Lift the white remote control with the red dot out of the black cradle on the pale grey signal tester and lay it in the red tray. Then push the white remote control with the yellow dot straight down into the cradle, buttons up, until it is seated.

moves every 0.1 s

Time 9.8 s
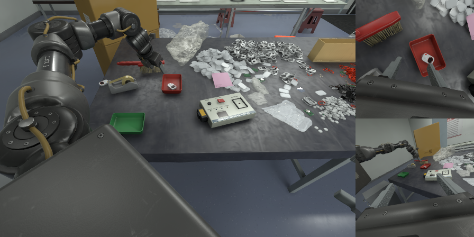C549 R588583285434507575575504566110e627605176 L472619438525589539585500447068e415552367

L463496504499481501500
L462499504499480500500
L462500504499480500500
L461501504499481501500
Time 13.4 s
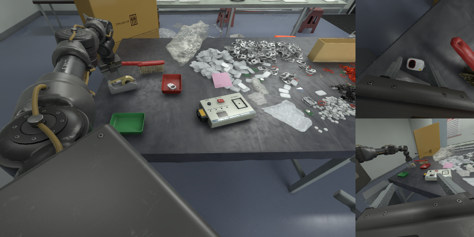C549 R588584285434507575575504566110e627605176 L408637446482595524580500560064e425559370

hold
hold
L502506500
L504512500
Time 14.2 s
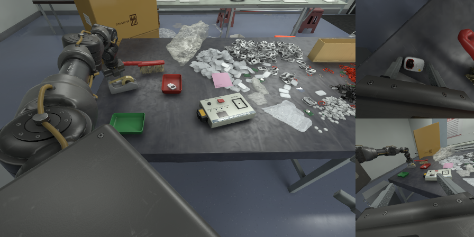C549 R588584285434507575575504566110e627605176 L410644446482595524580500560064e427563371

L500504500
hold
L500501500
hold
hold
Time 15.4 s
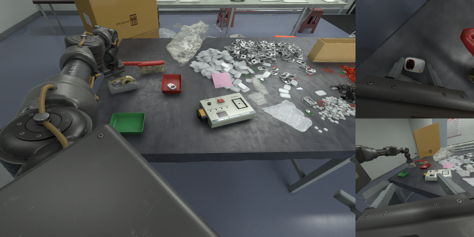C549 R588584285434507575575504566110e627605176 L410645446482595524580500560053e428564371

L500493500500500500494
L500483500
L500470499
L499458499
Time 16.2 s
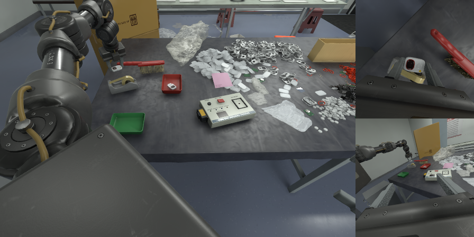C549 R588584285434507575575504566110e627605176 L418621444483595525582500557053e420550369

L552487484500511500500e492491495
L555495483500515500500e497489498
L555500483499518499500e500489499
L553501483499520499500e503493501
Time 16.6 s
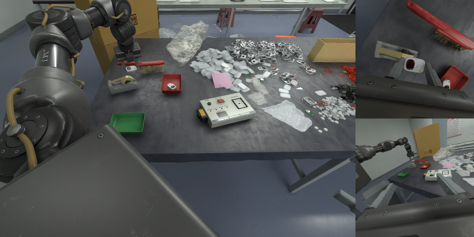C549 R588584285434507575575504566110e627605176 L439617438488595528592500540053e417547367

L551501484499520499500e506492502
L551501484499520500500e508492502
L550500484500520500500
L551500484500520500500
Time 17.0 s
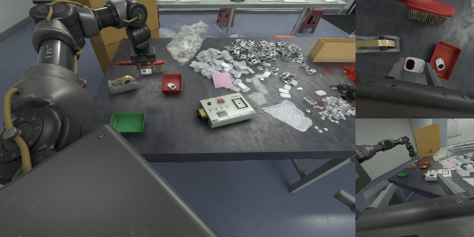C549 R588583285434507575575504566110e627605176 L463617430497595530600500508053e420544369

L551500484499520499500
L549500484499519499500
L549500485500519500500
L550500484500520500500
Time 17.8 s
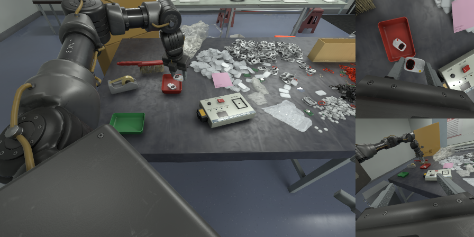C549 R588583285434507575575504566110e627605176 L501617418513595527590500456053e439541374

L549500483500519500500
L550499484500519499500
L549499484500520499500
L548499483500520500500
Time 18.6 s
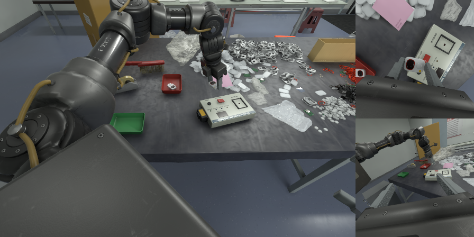C549 R588584285434507575575504566110e627605176 L545617403526596514550500413053e468540374

L551500482500518499500
L553504481500516500500
L551511483500512500500
L546519485500509500500
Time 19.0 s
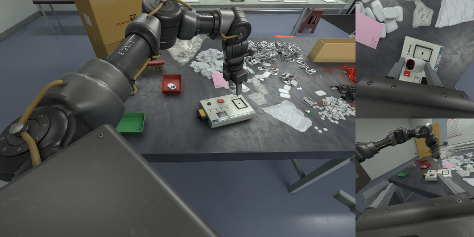C549 R587584285434507575575504566110e627605176 L566620396528596508530499405053e488541370

L533523489501505499500
L522523493501502499500
L510516497
L503508499500500500500
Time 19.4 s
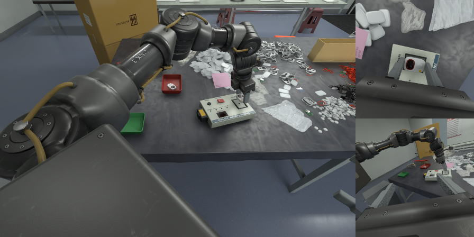C549 R588584285434507575575504566110e627605176 L575628393529595508527500404053e498547366

hold
hold
hold
L499504498500501500500
L499509497500502500500
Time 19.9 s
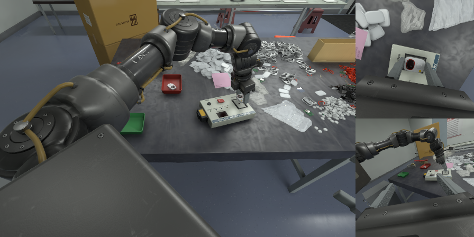C549 R588584285434507575575504566110e627605176 L575629393529595508527500404053e499547366

L499512497
L499511499
L499509499
L500506500
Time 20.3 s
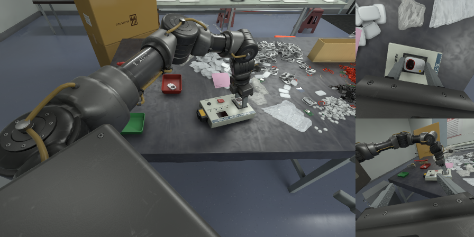C549 R588584285434507575575504566110e627605176 L574634392529595507525500403053e498550366

L500504500
L500503500
hold
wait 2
L500501500500500500510
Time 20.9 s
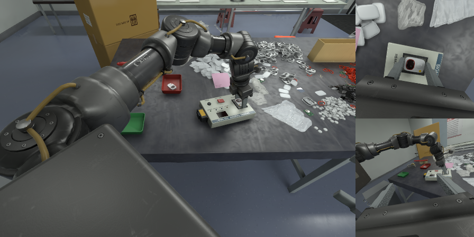C549 R588584285434507575575504566110e627605176 L574635392529595508525500403053e499551366

L500501500500500500509
hold
hold
L500499499
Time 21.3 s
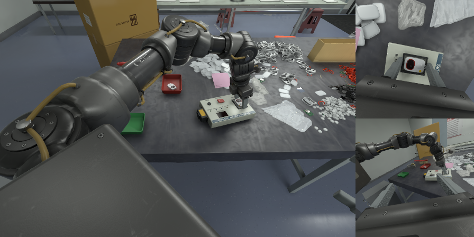C549 R588584285434507575575504566110e627605176 L574635392529595508525500403062e499551366

L500491499
L499479500
L496466499
L491457498500500500540
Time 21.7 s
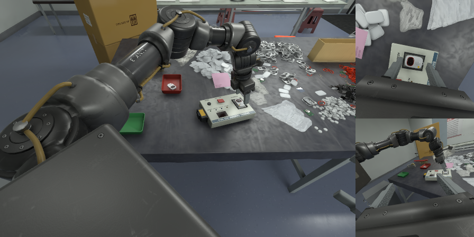C549 R588584285434507575575504566110e627605176 L573625392529595508525500403062e497546367

L485453496500500500540
L481455495499500500540
L481461496499500500540
L484471497
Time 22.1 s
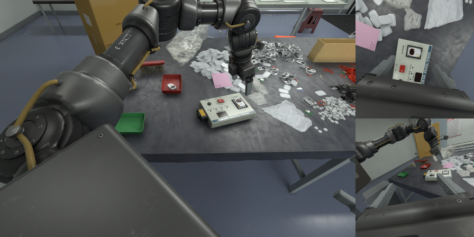C549 R588584285434507575575504566110e627605176 L566607390530595507525500403106e488535369

L491485498
L497495499
hold
hold
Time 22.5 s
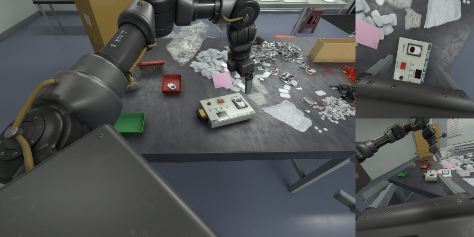C549 R588584285434507575575504566110e627605176 L565605390529595507525499403110e485533369

hold
hold
hold
hold
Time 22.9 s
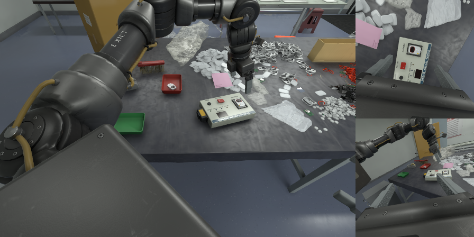C549 R588584285434507575575504566110e627605176 L565605390529595507525499403110e485533369

hold
hold
hold
hold
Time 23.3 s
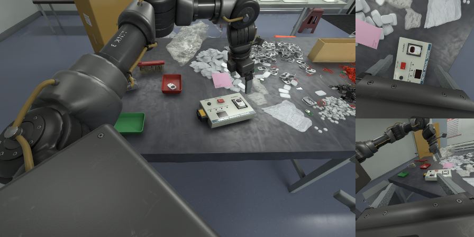C549 R588584285434507575575504566110e627605176 L565605390529595507525499403110e485533369

done
